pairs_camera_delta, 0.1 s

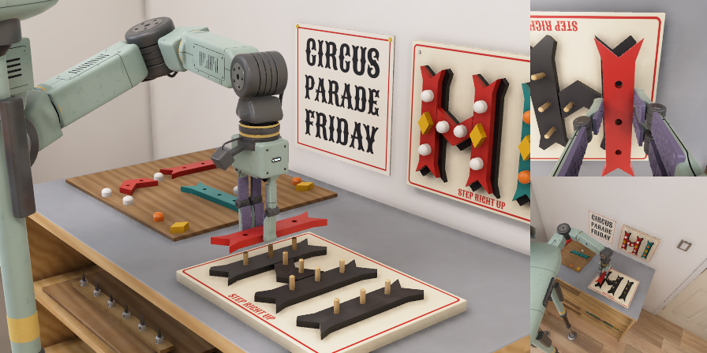R -7 79 1322, 1 95 30, -61 -23 76, 35. Base. Camera 556, -1 -95 -30

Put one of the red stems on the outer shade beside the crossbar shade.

position x=+0 y=+3 z=-1 rotation rx=-0.3 ry=+0.0 rz=-0.1 grip=-9 | base forward=+0 left=+0 turn_left=+0.0
